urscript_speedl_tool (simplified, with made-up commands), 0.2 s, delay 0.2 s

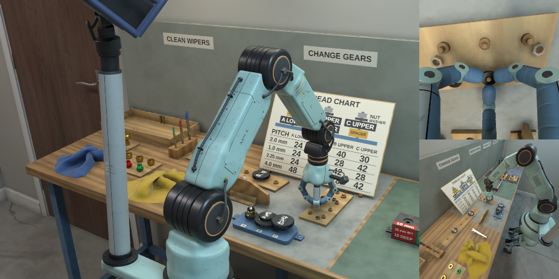R 277 845 1358, 0 100 0, -96 0 -29, 16, tips 0 -16 133, 14 7 133, -14 8 133. Base. Camera 863, -3 40 91, 100 7 0

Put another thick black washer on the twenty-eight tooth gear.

speedl(in_tool([0.000, 0.000, -0.037, 0.00, 0.00, 0.00]), a=5)
rq_move(253)
set_thumb([0.000, 0.000, 0.000])
set_index([0.000, 0.000, 0.000])
set_middle([0.000, 0.000, 0.000])
set_base([0.000, 0.000, 0.00])
